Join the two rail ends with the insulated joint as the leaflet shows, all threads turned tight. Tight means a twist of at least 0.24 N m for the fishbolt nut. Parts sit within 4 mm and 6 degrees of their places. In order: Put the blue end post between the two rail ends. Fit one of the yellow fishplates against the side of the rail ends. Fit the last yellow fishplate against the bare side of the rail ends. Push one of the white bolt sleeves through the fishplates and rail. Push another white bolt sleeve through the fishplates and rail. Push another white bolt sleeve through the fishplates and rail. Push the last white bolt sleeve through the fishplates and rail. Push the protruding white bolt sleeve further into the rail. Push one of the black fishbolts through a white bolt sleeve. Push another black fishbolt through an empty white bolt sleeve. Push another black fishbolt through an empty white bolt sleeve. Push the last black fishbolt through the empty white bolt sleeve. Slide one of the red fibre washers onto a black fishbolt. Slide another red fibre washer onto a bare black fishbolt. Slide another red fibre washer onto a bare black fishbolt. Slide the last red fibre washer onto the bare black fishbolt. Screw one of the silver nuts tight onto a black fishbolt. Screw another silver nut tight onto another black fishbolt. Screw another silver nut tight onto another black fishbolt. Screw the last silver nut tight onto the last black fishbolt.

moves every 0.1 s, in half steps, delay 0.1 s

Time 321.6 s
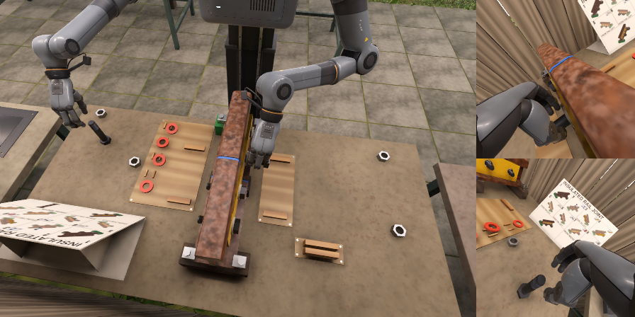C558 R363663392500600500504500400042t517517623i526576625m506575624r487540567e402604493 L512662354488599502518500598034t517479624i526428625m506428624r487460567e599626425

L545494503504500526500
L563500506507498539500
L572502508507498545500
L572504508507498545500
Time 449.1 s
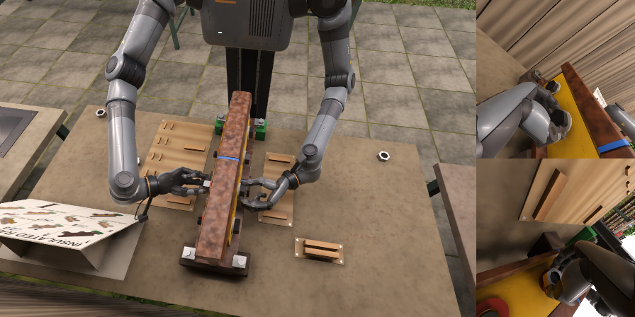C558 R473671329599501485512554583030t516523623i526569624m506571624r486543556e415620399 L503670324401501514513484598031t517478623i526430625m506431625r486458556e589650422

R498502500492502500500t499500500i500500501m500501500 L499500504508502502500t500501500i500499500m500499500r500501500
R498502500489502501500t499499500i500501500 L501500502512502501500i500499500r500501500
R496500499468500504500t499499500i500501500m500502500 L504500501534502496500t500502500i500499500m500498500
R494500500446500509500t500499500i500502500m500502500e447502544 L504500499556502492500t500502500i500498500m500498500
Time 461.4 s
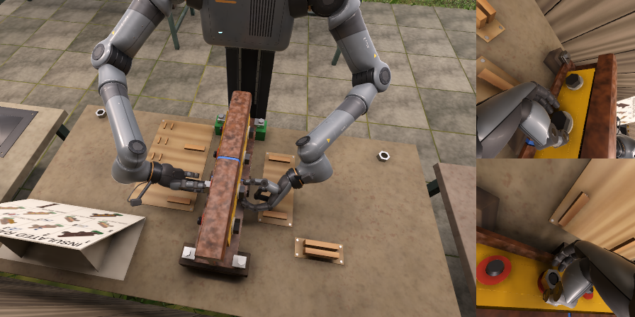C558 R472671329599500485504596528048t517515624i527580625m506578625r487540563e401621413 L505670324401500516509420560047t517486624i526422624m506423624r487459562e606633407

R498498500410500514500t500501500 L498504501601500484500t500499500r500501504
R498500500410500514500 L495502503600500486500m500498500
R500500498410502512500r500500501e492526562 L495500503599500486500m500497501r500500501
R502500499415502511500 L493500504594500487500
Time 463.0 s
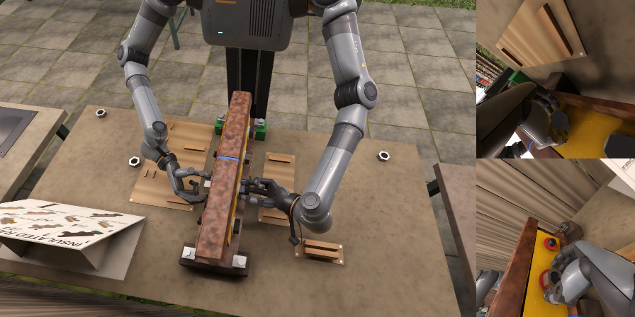C558 R474670329599500484486541410042t517517624i526576625m506576625r487540567e404639443 L503671325401500516488439422042t517483624i526424625m506425624r487460567e581622376

R500500500506498500500t500504500i500495500m500495500 L500500500494500500500t500496500i500504500m500504500
R500498498504498499500t500504500i500495500m500495500 L498500501496500501500t499500500i500504500m500504500
R500500498504500499500t500505500i500495500m500499500 L498500501496500501500t500501500i500504500m500504500
R502500500506500500500t500501499i500499500m500499499 L498500501493500502500i500504500m500504500
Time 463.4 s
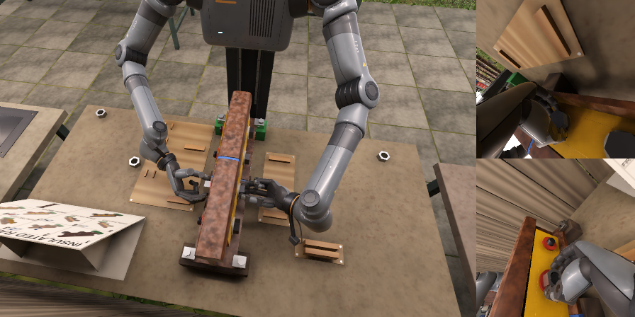C558 R474670328599500485487545412034t516521624i526570625m506571625r487540567e403638441 L503671325401500516488435425035t517481624i526429625m506431624r487460567e582622377

R501498502506500500500t502514497i500495499m500493498r500500499 L498498501493500502500i500499500m500504500
R502498500506500500500t503526492i499489497m500487495r500500497 L498498500494500500500m500504501
R500500500507500498500t504533489i499484495m500483494 L498498500494500500500t500497500i500501500m500499501
R500500500520500495500m500483494r500500497 L498500500477500502500t501485497i499508498m500505498r500500499e526498511
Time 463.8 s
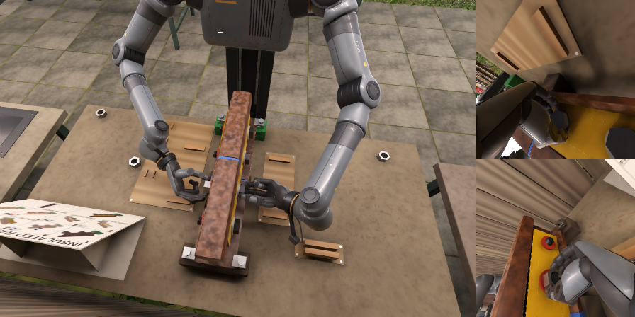C558 R474670329599500485487549414031t516523623i526569625m506571625r487540565e401636441 L503671325401500516488432428035t517482624i526429625m506433625r487460567e583623377

R502500500543500492500r500500497 L498500500453498507500t502473493i499514497m500510495r500500497
R502500500562500491500m500483494r500500497 L498500500433500510500t502467489i499516495m500514493
R502500500573500490500r500500497 L498500500422500513500i499514496m500514494r500500497
R502500500580500487500 L500500500414500513500t501468490i499515496m500515494r500500497
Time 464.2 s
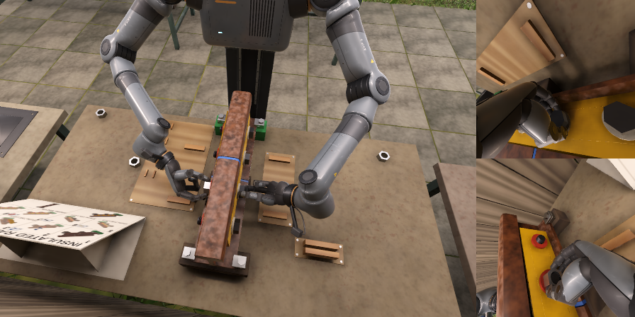C558 R474670329599500485490575435030t515523623i526569624m506571625r487540561e397630435 L503671325401500516493410458029t519478623i525433624m506433624r487460564e591623382

R502502500584500486500r500501497 L500500500408500514500
R500502500588500485500e506468436 L499500498405500515500r500500497
R502502500590498486500 L498500500403500515500
R502500500588498485500t506532489r500501498 L498500500403500515500t500468489r500500497e524530566
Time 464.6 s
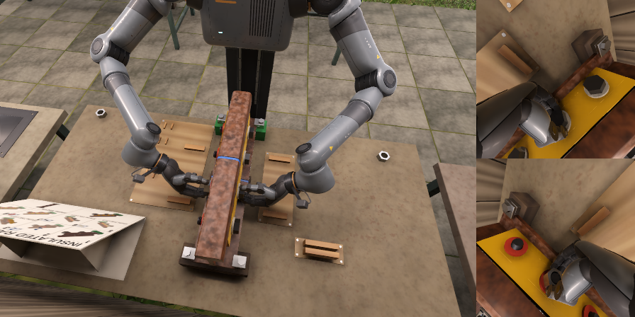C558 R474671329599500484500600500030t515523623i525569624m506571624r487541558e397622420 L503670324401501516504405532028t519478623i525433624m506433624r487460560e604629398

R502500500586500485500 L498502500405500517500
R502500500584500486500 L498502500409500516500
R502500500578498487500 L500502502414498513500r500499498
R502500500571498487500 L500502502420498513500e448568567
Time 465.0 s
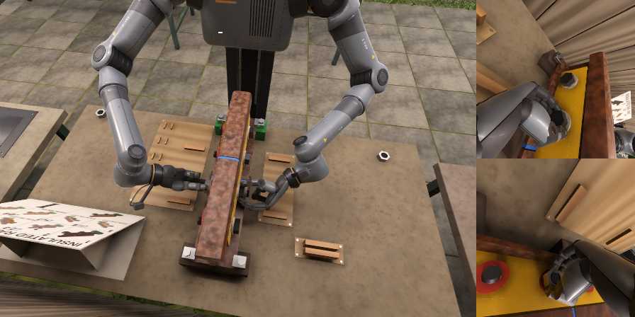C558 R474671329599500484508585552030t516523623i526569624m506571624r487542557e403620410 L503670324401500516513440579029t518478623i525433624m506433624r487460558e605635407

R502500500567500488500 L500504502427500512500
R502500500550500492500 L500506502444500508500r500498499
R502500500524500496500 L500506502472498505500
hold
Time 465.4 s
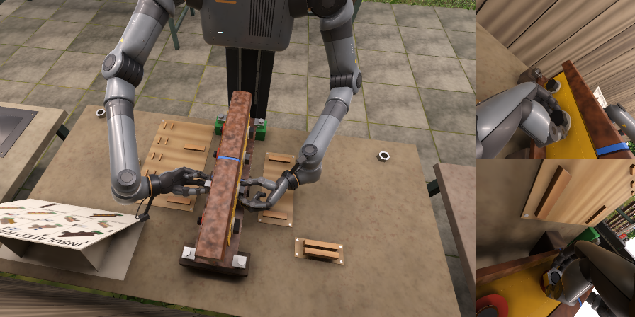C558 R474671329599500484513555583030t516523623i526569624m506571624r487542556e414619399 L503670324401500515514483597029t518478623i525432625m506433624r486457556e592648420

hold
Lt499469490
Rt502517496i499492498m500491497 L500504500502502499500t499484496i499508498m500508497
R500500498498500500500t499500500i500499500m500499500 L500504500504502499500t501500500i500500501m500501500
R500500498496500501500t500499500i500501500m500501500 L500506500506500500500t500501500i500499500m500499500
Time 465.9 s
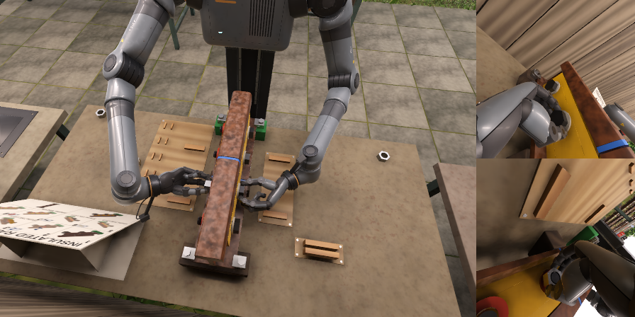C558 R474671329599500484513555582030t517523623i526569624m506571624r487542556e414619399 L503670324401500515515483597029t518478623i525432625m506433624r486457556e592648420

R500500500494500500500t500499500i500502500m500502500 L500504500506500500500t500501500i500498500m500498500
R498500500481500503500t500499500i500502500m500502500 L500502500521500497500t499501500i500498500m500498500
R494500499459500508500t500498500i500502500m500503500 L504502499548500491500t500502500i500497500m500497500
R492498500439500511500t500492500i501507500m500506500r500499504 L506500500569500489500t499506499i501492499m500491500r500502504
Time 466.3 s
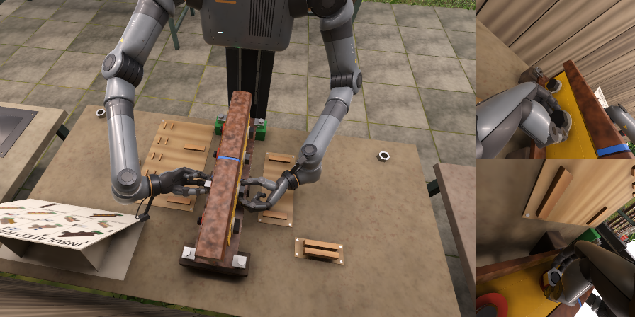C558 R474671329599500485512564576036t516521624i526572625m506573625r487542556e410619402 L503670324401500515514470594035t519481624i526429625m506431624r486457556e599643416

R491498502429500511500t500494500i501508500m500504500r500498506 L509500498580500487500i501492499r500503506
R493498502423500511500t500496500i500505500m500503500r500498508e445500562 L507500498588500487500t499503500i501494500r500502507e533438436
R496500501418502512500i500501500 L502500499594498487500t499500500i500498500r500501506
R498500500414502513500t500501500r500500504 L502502500599498484500r500500505
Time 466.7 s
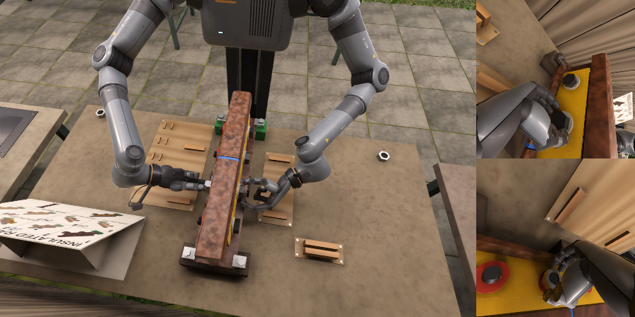C558 R472671329599500485505595532047t516515624i526579625m506578625r487540563e399620415 L504670324401500516510421560047t518486623i526421625m506424624r487460562e606630403

R498500500410502514500 L499506504603500483500i500501500m500497501
R498500500410500514500 L497504503603502485500t499499500m500495501
R500498500412500515500r500500501 L493498502602502487500m500496501
R502498499414502513500 L493498504600500486500
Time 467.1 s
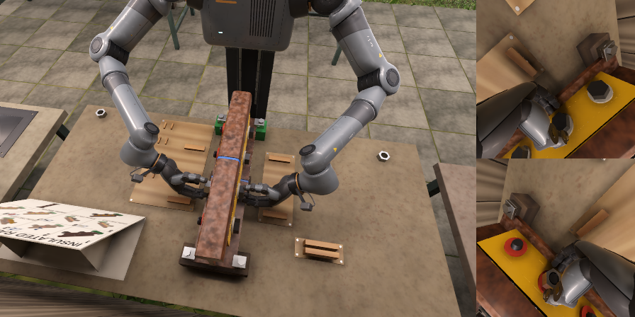C558 R473671329599500485495594467046t516516624i526578625m506578625r487540566e395624429 L505671324401501515498400491047t517485623i526422625m506422624r487460566e599624388

R502500499417502512500 L490498506594500487500m500498501
R504502499421502511500 L488498505587502489500
R504502499430502509500 L489500503581502490500m500501500e415480445
R502502499447500507500 L493500504562500491500e434484460
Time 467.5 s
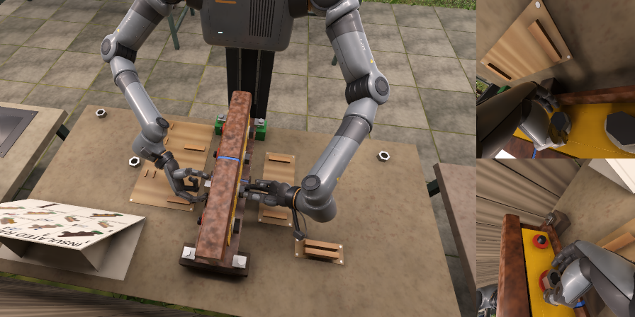C558 R473670329599500485489563423046t516516624i526578625m506578625r487540567e397632437 L504671325401500515490424436047t517485623i526422625m506420625r487460566e588622379

R500502500472500505500 L498498501532500496500
hold
Lm500501500
hold
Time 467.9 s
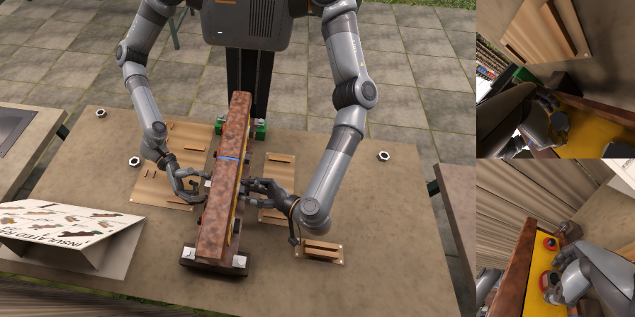C558 R474670329599500485486542410046t516516624i526578625m506578625r487540567e403638442 L503671325401500515487446417047t517485623i526422625m506421625r487460566e579620374

Rt500505500i500495500m500495500 L498500500498500501500t500495501i500505500m500505500
R500500500504500499500 L498500500496500501500m500505500
R502500500506500500500m500495500 L498500500494500500500i500505500m500505500
R502498500506500500500t500504500i500495500m500495500 L498500500494500500500t500495500i500505500m500505500
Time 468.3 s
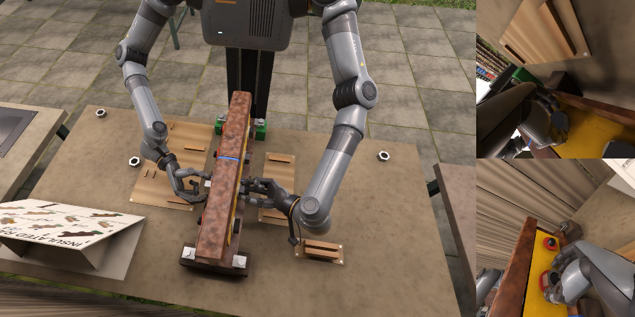C558 R474670329599499485487543411040t516519624i526575625m506575625r487540567e403638442 L503671325401500515487444418040t517482624i526425625m506425625r487460566e579620374

R501500502504500499500t500504500i500495500m500495500 L498500501494500500500t500495500i500505500m500505500
R502500500504500499500t500501500m500498500 L498500501494500500500t500500499i500505500m500505500
R502500500506500500500t501499500i500495500m500500499 L498500501494500500500i500499500m500503500
R501498502506500500500t501505499i500498500m500497499 L498500501493500502500t501487497i500505499m500505498r500500499
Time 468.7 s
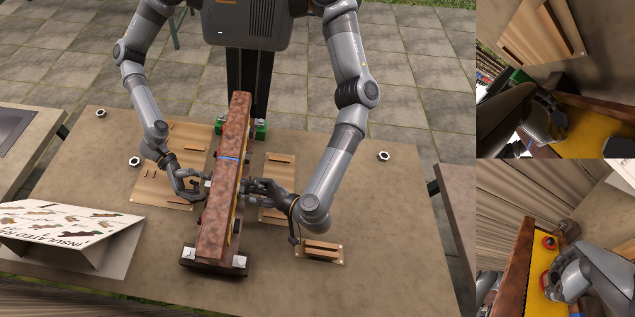C558 R474670329599500485487546412034t516520624i526570625m506571625r487540567e402637441 L503671325401500515487440421034t517480624i526429625m506430625r487460566e581620375

R501498502504500499500t502519496i499493498m500490497r500500498 L500498500t502474494i499510498m500510496r500500497
R502500500504500499500t503530491i499488496m500485495r500500497 L500498500496500501500t503469491i499514496m500513494
R500500500516500496500t503533489i499485495m500482493e483478485 L500500500481500503500t502476494i499511497m500512495r500500497
R500500500539500493500i499485496m500482494r500500497 L500500500455500507500t502475493i499512497m500513495r500500497
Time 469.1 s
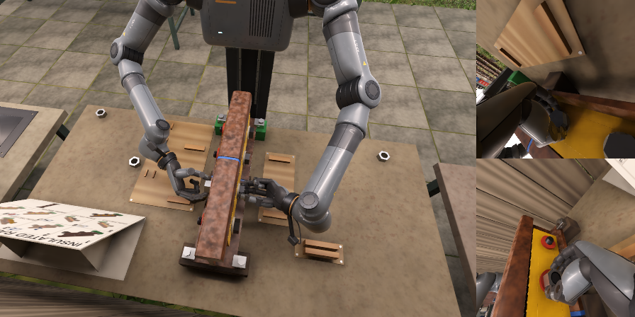C558 R474670329599500485487550414031t516522623i526569624m506571625r487540565e400635440 L503671325401500516488437423031t517477623i526430625m506430625r487460564e582620375

R500500500560500491500r500500497 L500500498433500510500t502472491i499513496m500515494
R501502502571500489500 L500500498421500511500t502469490i499514496m500517493r500500497
R501502502578500487500t505531490r500500497 L500500498412498513500t502468489r500500497e572506551
R502502500584498486500 L500500498407498516500
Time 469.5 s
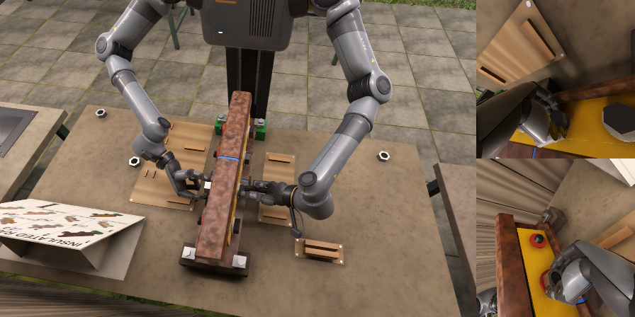C558 R474670329599499484491579439030t515523623i525568624m506571625r487540561e394626432 L503671325401500516493410457030t517477623i525432624m506429625r487460561e593622382

R502502500586498487500 L500500500403500515500r500499497
R501500502588498487500t504532489r500501498 L500500500401500516500
R501502502588498485500 L500504500400500518500
R502502500586498485500 L498504500402500518500t501469489r500499499
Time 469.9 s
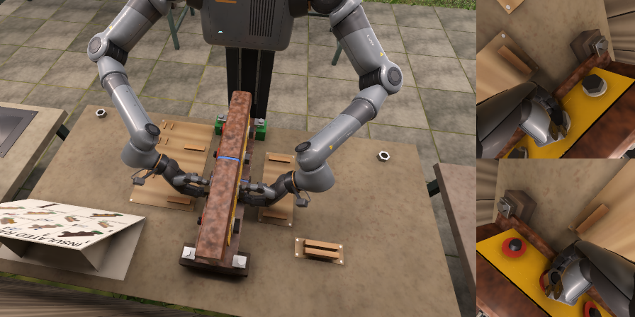C558 R474671329599500484500600497030t516523623i525568624m506571625r487540559e396620420 L503670325401501516503403525030t518477623i525431624m506430625r487459557e605625394

R502500500582498486500r500501498 L500504500407498518500e503546563
R501500502577498489500 L500502502413498517500
R500498502571498489500 L500504502420500515500e453578573
R500500502565500490500 L500504502424500514500
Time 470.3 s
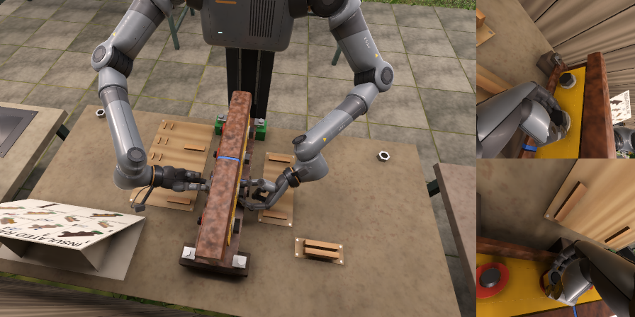C558 R474671329599500484509582556030t516523623i525568624m506571625r487542557e405619407 L503670324401501516512442580030t518477623i525431624m506429625r487458557e606634407

R501500502554500491500 L500504502437498513500
R500498502531500493500 L500506502463498507500
L500506500t500469490m500518492r500499500
R500500500502500500500
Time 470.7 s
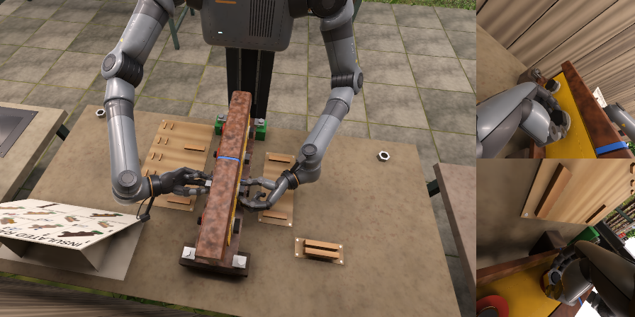C558 R474671329599500484513555582030t516523623i525568624m506571625r487542556e414619398 L503669325401501515514482597030t518477623i526431624m506429625r486458557e593647419

hold
L500506500
R500500500498500500500t502521494i499490497m500489496r500501500 Lt499480495i499509498m500512495
R500500500496500499500t500505499i500498499m500497499r500501500 L500506500504500501500t500495499i500502500m500503499
